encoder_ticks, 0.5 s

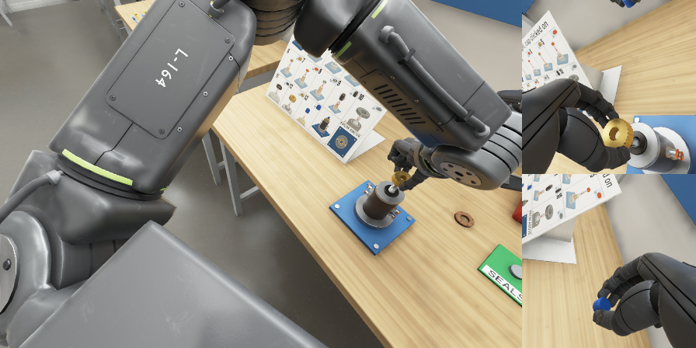R joints 111 39 -109 88 91 -52 26, 621 -143 222, 0 0 -100, 91 42 0, 11, tips 13 29 104, 20 53 105, 5 52 104, -9 36 46, -19 35 42. L joints 121 0 -118 101 82 -74 116, 487 -56 168, 0 2 -100, -96 -29 0, 29, tips 13 -16 104, 20 -58 105, 6 -58 105, -8 -35 47, -18 -35 43. Torso joints 717. Base. Camera 117 38 528, 50 33 -80, 54 -84 0
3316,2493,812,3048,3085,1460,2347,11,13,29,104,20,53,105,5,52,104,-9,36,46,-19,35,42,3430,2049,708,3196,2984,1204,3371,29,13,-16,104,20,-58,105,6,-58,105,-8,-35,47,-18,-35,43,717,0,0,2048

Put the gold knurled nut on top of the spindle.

3316,2494,812,3049,3084,1461,2347,0,15,40,100,19,46,103,5,49,103,-9,36,46,-18,35,42,3438,2036,686,3195,2987,1228,3383,14,14,-32,101,19,-51,103,5,-51,103,-8,-35,47,-18,-34,44,717,0,0,2048
